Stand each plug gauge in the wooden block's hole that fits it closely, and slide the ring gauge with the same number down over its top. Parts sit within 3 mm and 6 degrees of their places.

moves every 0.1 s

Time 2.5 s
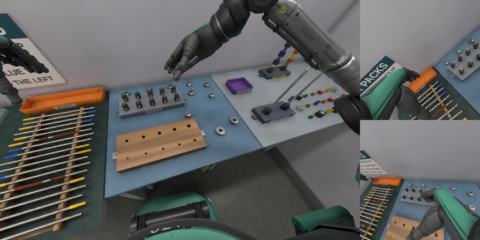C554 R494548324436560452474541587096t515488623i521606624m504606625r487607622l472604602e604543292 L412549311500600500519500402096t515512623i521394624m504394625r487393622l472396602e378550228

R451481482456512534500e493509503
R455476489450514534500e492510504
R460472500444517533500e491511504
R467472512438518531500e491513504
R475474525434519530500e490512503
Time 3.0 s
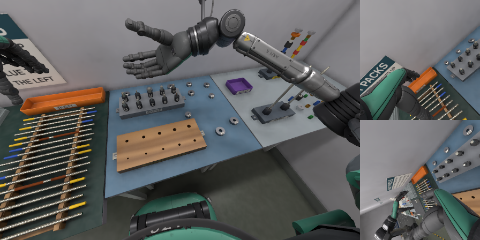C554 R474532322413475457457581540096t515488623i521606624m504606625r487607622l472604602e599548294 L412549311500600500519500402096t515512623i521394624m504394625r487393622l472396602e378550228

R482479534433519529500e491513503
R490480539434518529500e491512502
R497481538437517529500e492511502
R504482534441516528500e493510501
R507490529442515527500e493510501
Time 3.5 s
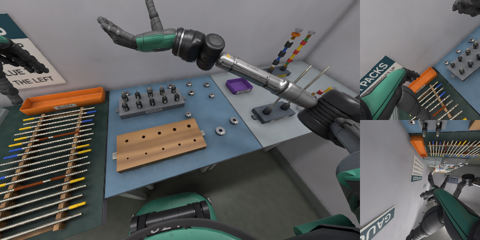C554 R471520345443436552418546467096t515488623i521606624m504606625r487607622l472604602e595553295 L412549311500600500519500402096t515512623i521394624m504394625r487393622l472396602e378550228

R507500526439512526500e491510501
R503514521435508524500e488511502
R498524514432504525500e485512503
R492531505430501525500
R486532496430499525500
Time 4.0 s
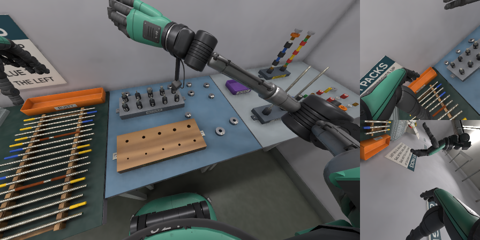C554 R471533355463516591412463471096t515488623i521606624m504606625r487607622l472604602e588559297 L412550312500600500519500402096t515512623i521394624m504394625r487393622l472396602e378550228

R482531485431498524500
R481528475432498522500e481510504
R481524467435498518500e483507504
R485520464439499512500e484505504
R493519465445501504500e486501504 L500499500
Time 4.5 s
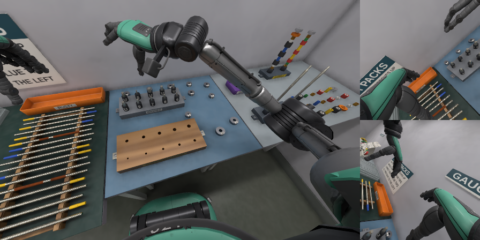C554 R461549338446580527429440536096t515488623i521606624m504606625r487607622l472604602e578564298 L412549311500600500519500402096t515512623i521394624m504394625r487393622l472396602e378550228

R504518473457503494500
R516517485472503485500
R526516496486504480500
R532514504494504478500
R534511508498503479500
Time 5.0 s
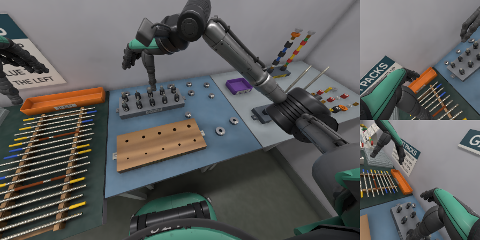C554 R473558332474596498421479558096t515488623i521606624m504606625r487607622l472604602e578558301 L412549311500600500519500402096t515512623i521394624m504394625r487393622l472396602e378550228

R532507509500503481500
R529505507501503484500
R524503506501502487500
R519501504500502490500
R514500503500501492500
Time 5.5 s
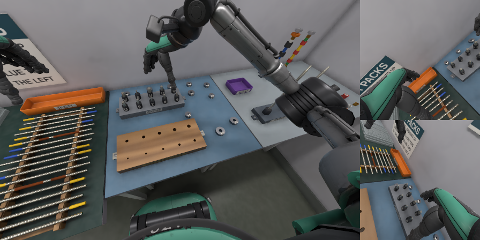C554 R487560336497600500421498561096t515488623i521606624m504606625r487607622l472604602e581552303 L412549311500600500519500402096t515512623i521394624m504394625r487393622l472396602e378550228

R508500502
hold
hold
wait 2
R500499499i501500500r500489501l500498501
Ri502500500m501500500r500458494l502476507
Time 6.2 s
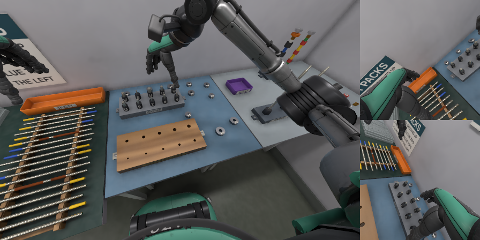C554 R488561336500600500421500561096t515488623i522605624m504606625r487598622l472602604e581551303 L412549311500600500519500402096t515512623i521394624m504394625r487393622l472396602e378550228

Ri502500500m502500500r502437467l506446496
Rm502500500r503451448l507440468
Rr502479458l505464455
Rl501490466
hold
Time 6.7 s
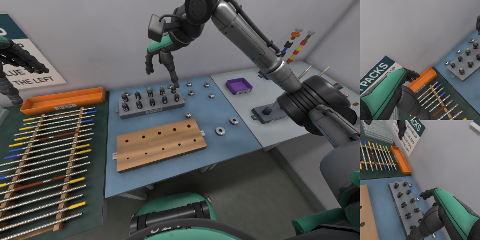C554 R488560336500600500421500561096t515488623i523606624m506606625r490539570l478538564e581551303 L412549311500600500519500402096t515512623i521394624m504394625r487393622l472396602e378550228

R500500500i500498501r500501495l500501495
R499507505t500506501i500491501m500494500r500501496l501501497 L493498493
R498518512500498500500t500511501i500486501m500488500 L481495482
R498529516500496500500t500512501i501488500m500488500 L473491473e494493461
R498535516500496500500t500513500i501490500m500488500 L470490469e502513474
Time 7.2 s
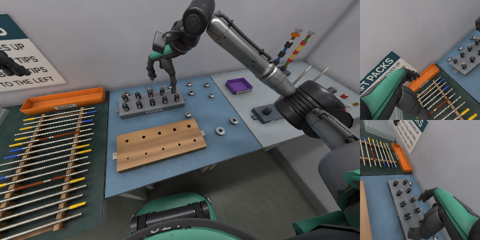C554 R488569341500600500419500558077t515500624i524590626m506594625r490540566l479539560e581553302 L404547304500600501518501402096t515512623i521394624m504394625r487393622l472396602e377547219

R499537515500496500500t500512500i500489500m500488500 L469491468e507527485
R499534510500496500500t500513500i500489500m500488500 L469492469e507523486
R500526504500497501500t500512500i500489500m500488500 L474493474e504512485
R500513501t500511500i500490500m500488500 L485495484e502503492
Rt500509500i500494500m500495500 Le500500497
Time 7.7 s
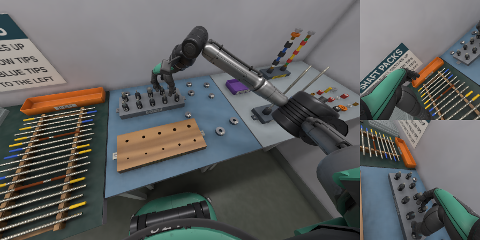C554 R487582345499600499416500554040t515519624i524573626m506575625r490540566l479539560e582559300 L392544292500600501518501402096t515512623i521394624m504394625r487393622l472396602e379557212

Rt500502500i500496500m500495500
Rt500503500
Rt500505499i500496499m500496499r500500499l500500499
R500503499501498500500t500502500i500500499m500499500
R500514500501493500500i500501500
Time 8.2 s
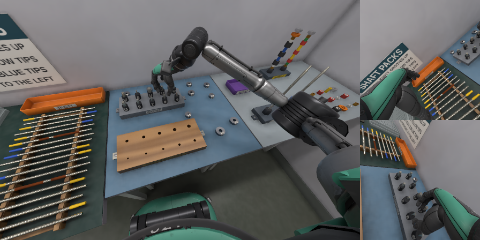C554 R487582345499600500415499553031t515524624i524569625m506571625r490540566l479539559e582559299 L392544292500600500518500402096t515512623i521394624m504394625r487393622l472396602e379556211

R501524500500489500500
R501527500499488500500r500500501l500500501
R501523500500490500500
R500512500
hold
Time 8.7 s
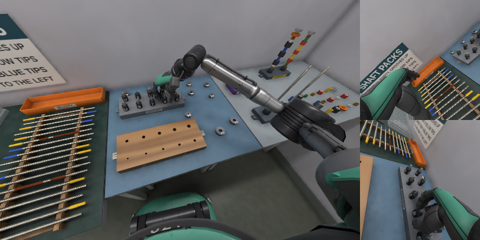C554 R487593345499600500408499539033t515523624i524571625m506571625r490540566l479539560e582563297 L392544292500600500518500402096t515512623i521394624m504394625r487393622l472396602e379556211

R500499500500500500500
hold
Rt500504500i500496500m500496500
Rt500510500i500490500m500490500
hold
Rt500505499i499498499m500498499r500500499l500500499
Rt501508498i499497499m500497498r500500497l501500497
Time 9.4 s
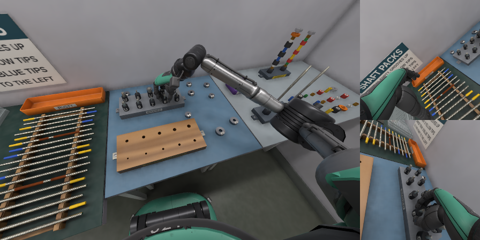C554 R487593345499600500408499539018t515530625i524563625m506563625r490540566l478539560e582563298 L392544292500600500518500402096t515512623i521394624m504394625r487393622l472396602e379556211

Rt501511497i499495499m500495498
Rr500500497l501501497
Ri499494498m500494498r500500497l501500497
R500496499t500510497r500500497l500500498
R500488499r500500497l500500498
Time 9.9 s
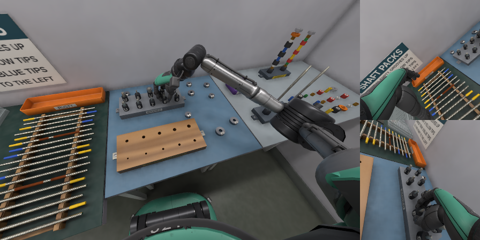C554 R487593344499600500408499539015t515532624i523562625m506563625r490540561l479539555e582563298 L392544292500600500518500402096t515512623i521394624m504394625r487393622l472396602e379556211

R500477499r500500497l500500498
R500464498
R503457491500497500500i500495499r500501498l500501498
R508463475500490500500e511486501
R513475460500483500500e519491495
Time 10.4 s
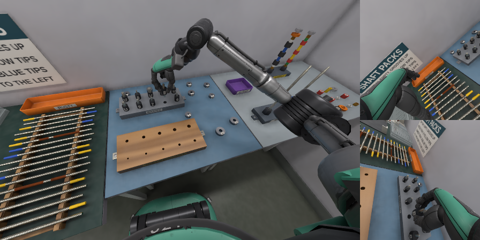C554 R489576340499600500406499533015t515532624i524562625m506563625r490540558l478540552e584557300 L392544292500600500518500402096t515512623i521394624m504394625r487393622l472396602e379556211

R517487452499480500500r500501499l500501499
R517495450499480500500
R517500449499480500500
R517501448499480501500r499501499
R517502448499480501500
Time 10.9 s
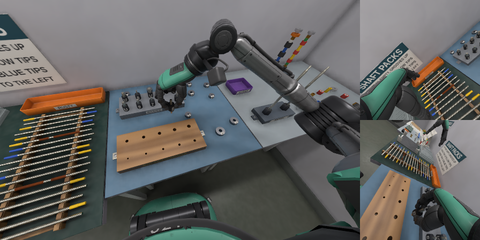C554 R498573315498600500400498499015t515532624i524562625m506563625r490541557l478541551e596557293 L392544292500600500518500402096t515512623i521394624m504394625r487393622l472396602e379556211

R517506449499480500500
R516516454499481500500
R513525462499484500500
R507529478499491500500
R503526492
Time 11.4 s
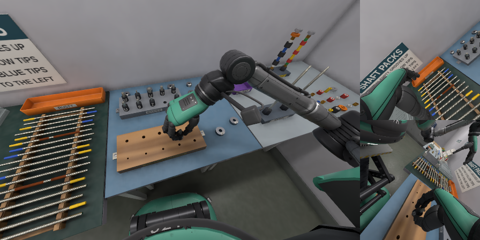C554 R505582294498600499404498471015t515532624i524562625m506563625r490542556l478541551e604560284 L392544292500600500518500402096t515512623i521394624m504394625r487393622l472396602e379556211

R501515498
hold
R500500500
hold
hold
R500503500499500500500
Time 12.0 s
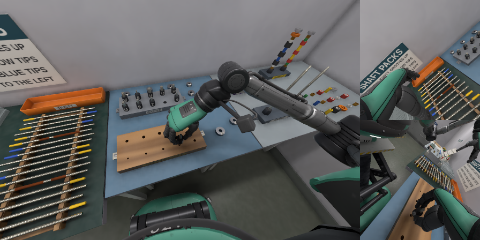C554 R505586294498600499405498470015t515532624i524562625m506563625r490542556l478541551e605561283 L392544292500600500518500402096t515512623i521394624m504394625r487393622l472396602e379556211

R499506500
R499508500499500500500
R499507501
R500504501
R500501500
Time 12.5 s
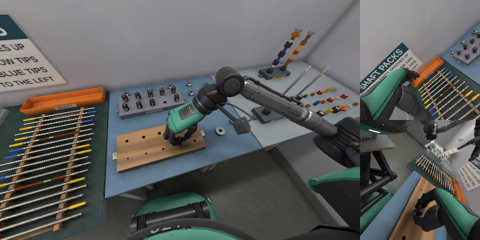C554 R505589294498600497404497470015t515532624i524562625m506563625r490542556l478541551e605562282 L392544292500600500518500402096t515512623i521394624m504394625r487393622l472396602e379556211

hold
hold
R500505500
R500510500
R501510500
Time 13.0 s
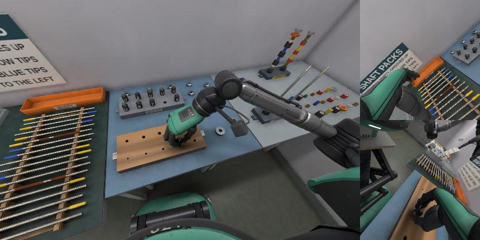C554 R505591294498600498405497470015t515532624i524562625m506563625r490542556l478541551e605563282 L392544292500600500518500402096t515512623i521394624m504394625r487393622l472396602e379556211

R501507499
R500504500
hold
Rt502510497r500501499
hold
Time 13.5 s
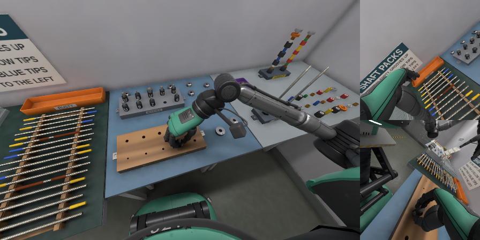C554 R505593294498600497404497471015t515532624i524562625m506563625r490542556l478541551e606564281 L392544292500600500518500402096t515512623i521394624m504394625r487393622l472396602e379556211

Rt501508498i499496499m500496499r500501500
R500499499t500503500i500499500m500499500r500499500
Rt499499500i500501500m500501500
R500499500t500499500i500501500m500501500
R500496500t500498500i500502500m500502500
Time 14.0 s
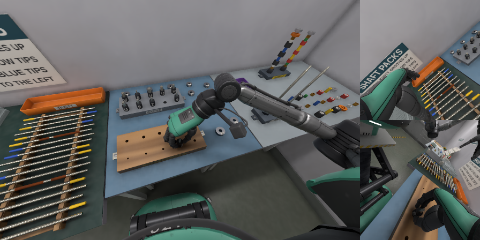C554 R505593294498600497404497470019t515530624i524564626m506564625r490542556l478541551e606564281 L392544292500600500518500402096t515512623i521394624m504394625r487393622l472396602e379556211

R500485500t500498500i500503500m500502500e500493505
R499472502500501500500t500495500i500506500m500505500r500500502l500499501
R496465512500504500500t500494500i500506500m500505500r500499504l501498503
R492465524500507500500r500501505l501498505
R488476538500511499500m500502500r500499505l500500504
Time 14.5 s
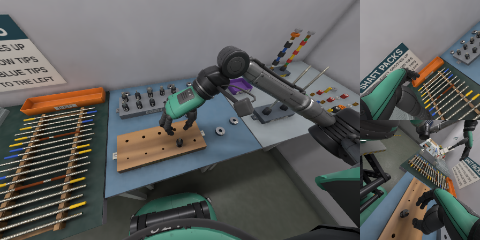C554 R502578301498600498403497477031t515524624i524570626m506570625r490541561l479539555e602560287 L392544292500600500518500402096t515512623i521394624m504394625r487393622l472396602e379556211

R485489548500513499500r500499504l500500502
R483497552500513500500r500498503l500500502
R483499552501513500500r500500502
R483500552501514499500r500500502l500500502
R483501552501514499500
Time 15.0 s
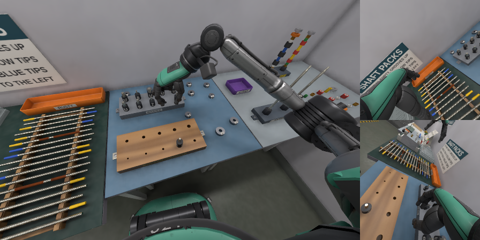C554 R493577327499600498400499501032t515523624i524571626m506571625r490540565l478539558e589559296 L392544292500600500518500402096t515512623i521394624m504394625r487393622l472396602e379556211

R483501553501514500500l501500501e475493515
R483501553501514500500l501500501
R484503553502514500500
R484509550502514500500
R488522539502511500500
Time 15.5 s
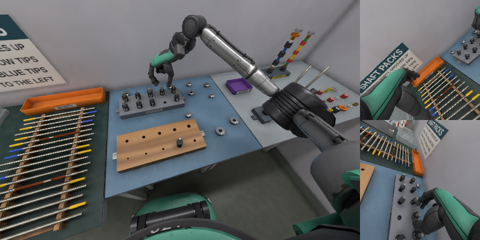C554 R484579354499600498403499525032t515523624i524571626m506571625r490540566l479539559e575556303 L392544292500600500518500402096t515512623i521394624m504394625r487393622l472396602e379556211

R492535525501508499500
R497538512
R500531504
R501518500
hold
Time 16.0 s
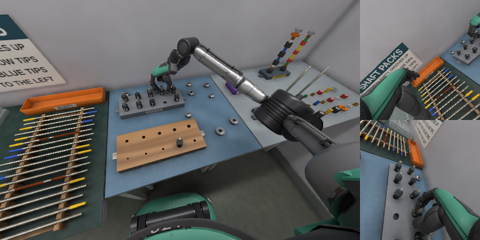C554 R483593358499600499405500530032t515523624i524571626m506571625r490540566l479539559e571560302 L392544292500600500518500402096t515512623i521394624m504394625r487393622l472396602e379556211

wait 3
R500500500
hold
hold
Rt500506500i499494500m500494500
Rt500511500i499488500m500488500
Rt500503499i500498499m500498499
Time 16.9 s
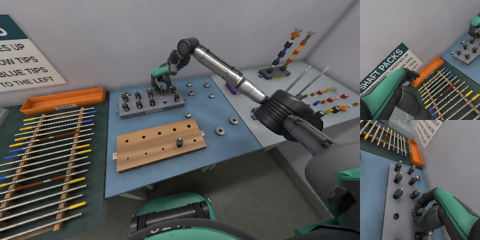C554 R483593358499600499405500530018t515530625i524563626m506563626r490540566l479539559e571561302 L392544292500600500518500402096t515512623i521394624m504394625r487393622l472396602e379556211

Rt501508498i500496498m500497498r500501498l500500499
Rt501511497i499495498m500496498r500500497l500500497
Rr500500497
R500499500r500500497l501501497
Rr500500497
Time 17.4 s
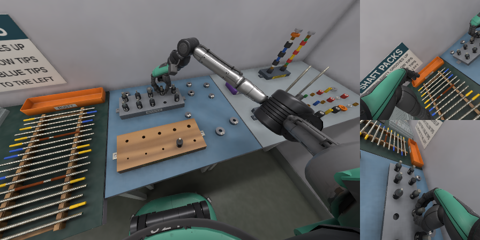C554 R483593358499600499405500530016t515532624i523563625m507563625r490540562l479540556e571561302 L392544292500600500518500402096t515512623i521394624m504394625r487393622l472396602e379556211

R500494500r500500497l501501498
R500487500t501510498i499494499r500500497l500500498
R500475499
R500462498m499495498r500501498l500500498e502484506
R503458488e509484504
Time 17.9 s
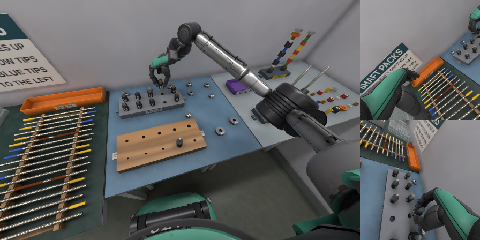C554 R483581358499600499405500530016t515532624i523563625m506563625r490541558l479541553e571556304 L392544292500600500518500402096t515512623i521394624m504394625r487393622l472396602e379556211

R509464472500500501500e520491498
R514477459r499501499l500501499
R517488452
R517496448500500500500
R517499448t500510497m500496499r500501499
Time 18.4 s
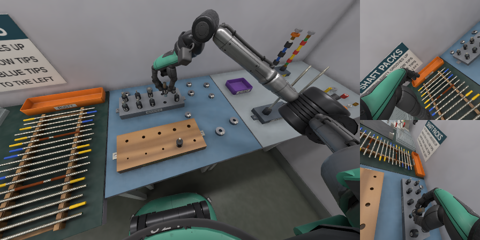C554 R491573335498600501405498530015t515532624i523563625m506562625r490542557l478542552e585556300 L392544292500600500518500402096t515512623i521394624m504394625r487393622l472396602e379556211

R517502448499500500500
R517503448499500501500
R516510450
R515520456e528502478
R510527469
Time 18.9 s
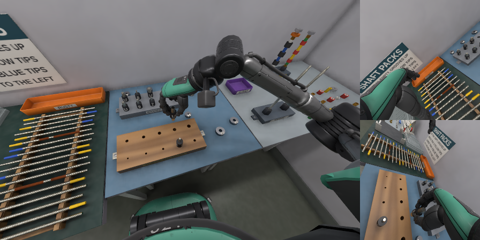C554 R499578311497600501405497530015t514532624i523563626m506563625r490542556l478542551e600558289 L392544292500600500518500402096t515512623i521394624m504394625r487393622l472396602e379556211

R505528485
R501521495
R500511499
hold
hold
hold
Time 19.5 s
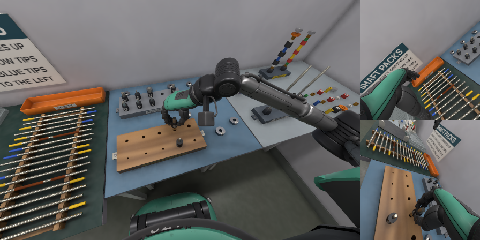C554 R500586309497600500405498530015t514532624i523563626m506563625r490542556l478542551e604560285 L392544292500600500518500402096t515512623i521394624m504394625r487393622l472396602e379556211

R500502501
R500505502
R500507501
R500508501
hold
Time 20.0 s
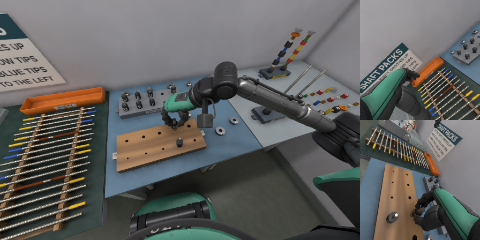C554 R500588309498600500405498530015t514532624i523563626m506563625r490542556l478542551e604561284 L392544292500600500518500402096t515512623i521394624m504394625r487393622l472396602e379556211

hold
hold
hold
hold
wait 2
R500504500
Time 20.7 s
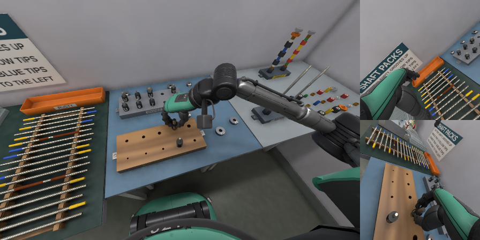C554 R500589309498600500405498530015t514532624i523563626m506563625r490542556l478542551e604561284 L392544292500600500518500402096t515512623i521394624m504394625r487393622l472396602e379556211

R500509499
R500510499
R500508500
R500504500
hold
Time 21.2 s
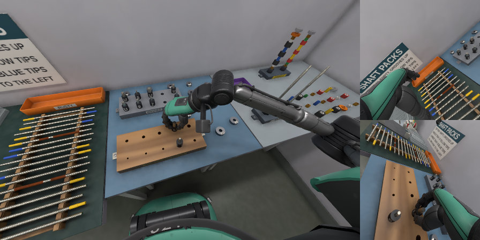C554 R500593309497600500405498530015t514532624i523563625m506563625r490542556l478542551e604562283 L392544292500600500518500402096t515512623i521394624m504394625r487393622l472396602e379556211

hold
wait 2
Rt500505499i500497499m500498499
R500499500t500499500i500499500m500499500
Ri500501500m500501500
R500496500t500499500i500502500m500502500
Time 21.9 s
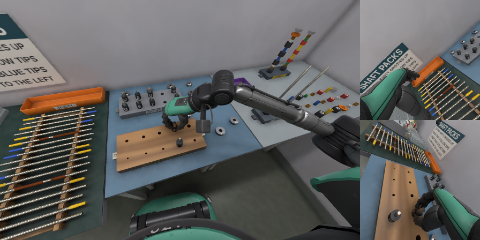C554 R500592309497600500405498530018t514530625i524564626m506563625r490542556l478542551e604562283 L392544292500600500518500402096t515512623i521394624m504394625r487393622l472396602e379556211

R500486500t500499500i500503500m500503500
R499474501t500498500i500503500m500503500
R493466508t500493500i500506500m500506500r500500503l500499501
R486465517499500499500t501493500r500499504l501497503
R477475528i500503500r500497504l501498505
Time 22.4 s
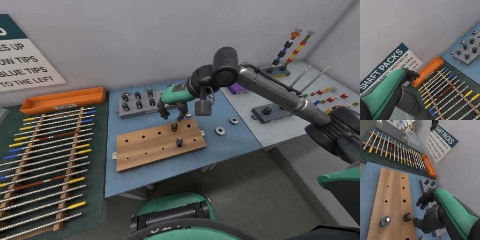C554 R497580313498600499405498530030t514525625i524570626m506570625r490542559l478540553e599560290 L392544292500600500518500402096t515512623i521394624m504394625r487393622l472396602e379556212

R471487536r500499505l500499503
R468496540r500500504l500500502
R468499541501500500500r500501503l500500502
R468504540r500500502l501499502
R470510538r500500502l501500502e466495513
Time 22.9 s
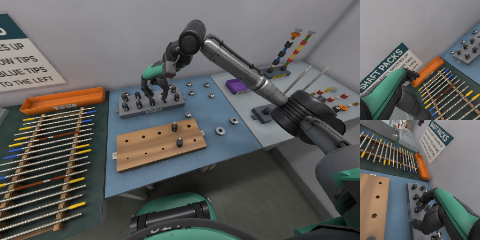C554 R481577332499600498405499530033t515523624i524571626m506571625r490541564l478539558e579559301 L392544292500600500518500402096t515512623i521394624m504394625r487393622l472396602e379556211

R478524528
R487535517501500500500r500500501l500500501
R495537508l500500501
R499529503
R501516500
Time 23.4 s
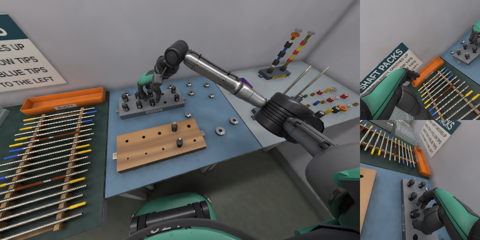C554 R474592341499600499405499530033t515523624i524571626m506571625r490541566l479539559e572562301 L392544292500600500518500402096t515512623i521394624m504394625r487393622l472396602e379556211

hold
hold
hold
Rt500506500i500494500m501494500
Rt500512500i500488500m501489500
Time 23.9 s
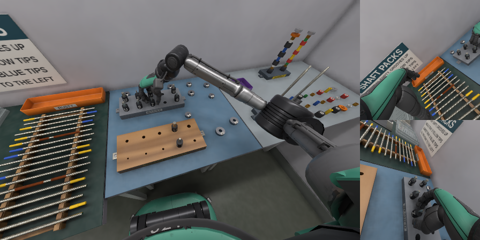C554 R474593341499600499405499530030t515524625i524570626m506569625r490541566l479539559e572563301 L392544292500600500518500402096t515512623i521394624m504394625r487393622l472396602e379556211

Rt500505500i500495500m500497500
Rt501506499i500497499m500497499r500500499l500500499
Rt501510497i499496498m499496498r500500497l501500498
Ri499495498l501500497
Ri499495499r500500497
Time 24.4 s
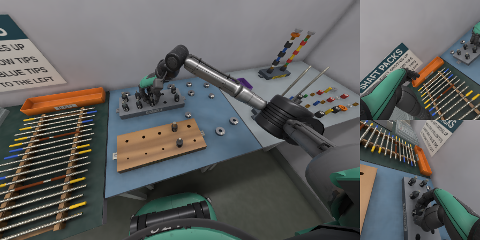C554 R474593341499600499405499530016t515532624i524563625m506563625r490540563l479539557e572563301 L392544292500600500518500402096t515512623i521394624m504394625r487393622l472396602e379556211

R500499500i499494499m500496499r500500497l501501497
R500494500r500500497
R500486500t500509497r500500497l500500498
R500474499m500496498r500500497l500500498
R501462498l500500498
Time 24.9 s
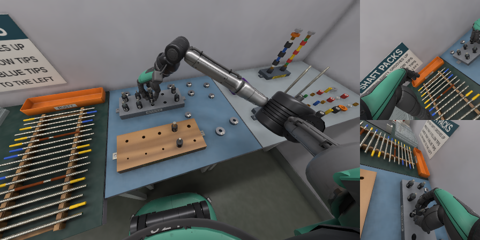C554 R474586341499600499405499530016t515532624i523563626m506563625r490540559l479539553e572561302 L392544292500600500518500402096t515512623i521394624m504394625r487393622l472396602e379556211

R504458488500497500500r500501498l500501498
R509465471500492500500r500501498
R514477457500487500500
R516489450500485500500
R517496448499485500500r499501499l500501499e524503491
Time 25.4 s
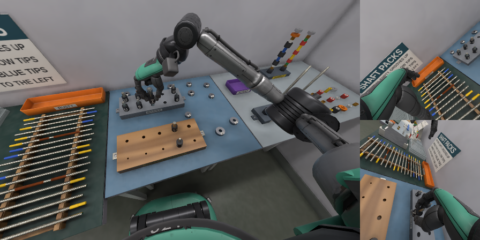C554 R480573323498600500401498512016t514532624i523563626m506563625r490541557l479540551e578558302 L392544292500600500518500402096t515512623i521394624m504394625r487393622l472396602e379556211

R517500447499485500500
R517501447499484500500
R517503446499484500500
R516509449499485501500
R514520455499486500500
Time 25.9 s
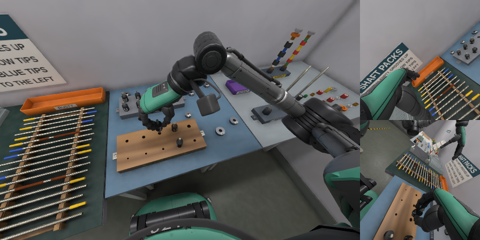C554 R489575296497600500401497485016t514532624i523563626m506563625r490542556l478541551e589561296 L392544292500600500518500402096t515512623i521394624m504394625r487393622l472396602e379556211

R511527467499489500500
R506528483
R502521495
R500511499
hold
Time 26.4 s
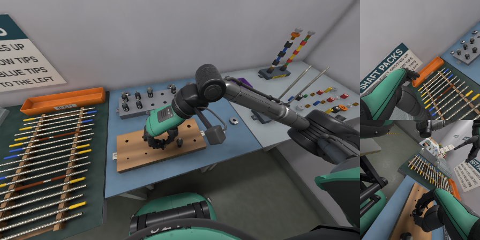C554 R491585289498600499402497478016t514532624i523563626m506563625r490542556l478541551e594565290 L392544292500600500518500402096t515512623i521394624m504394625r487393622l472396602e379556211

hold
hold
R500502500499500501500
R499505500
R499508501
R499508501
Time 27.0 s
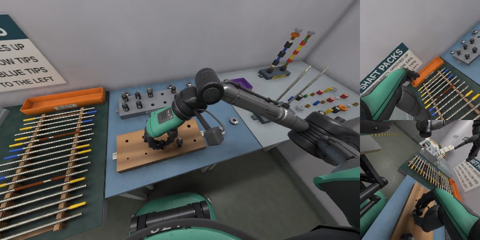C554 R491588290497600498402496478016t514532624i523563626m506563625r490542556l478541551e594566289 L392544292500600500518500402096t515512623i521394624m504394625r487393622l472396602e379556211

hold
R500502500
hold
hold
R500504500
